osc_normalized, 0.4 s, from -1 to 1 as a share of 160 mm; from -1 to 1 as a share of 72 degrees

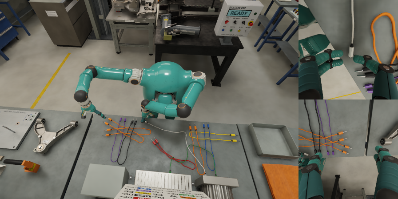R 343 -503 1083, -1 0 -100, 0 -100 0, 126, tips 0 -75 146, 12 74 147, -12 74 147. L 213 -147 857, -1 -1 -100, 88 -48 -1, 21, tips 0 20 130, 12 -19 131, -12 -19 131. Base. Camera 825 -68 1972, -60 -5 -80, -8 100 0

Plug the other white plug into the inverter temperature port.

[0.000, 0.000, 0.000, 0.000, 0.000, 0.000, -1.00, 0.000, 0.000, 0.000, 0.000, 0.000, 0.000, 0.000, 0.000, 0.000, 0.045, -0.030, -0.157, 0.000, 0.000, -0.027, 0.66, 0.000, 0.000, 0.000, 0.000, 0.000, 0.000, 0.000, 0.000, 0.000, 0.000, 0.000, 0.000]
